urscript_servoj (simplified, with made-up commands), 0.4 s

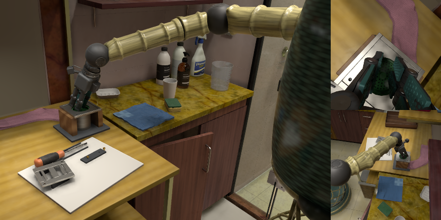R joints 84 25 77 79 67 57 -129, 945 -28 114, 41 9 -91, 22 -98 0, 22. Torso joints 818. Base. Camera 61 724 635, 48 -76 -43, -83 -56 6
servoj([1.4645, 0.4290, 1.3523, 1.3708, 1.1777, 0.9930, -2.2564])
rq_move(204)
set_torso([0.818])
set_base([0.000, 0.000, 0.0000])

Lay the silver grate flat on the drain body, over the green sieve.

servoj([1.5046, 0.4138, 1.3500, 1.4269, 1.1730, 1.0450, -2.1656])
rq_move(214)
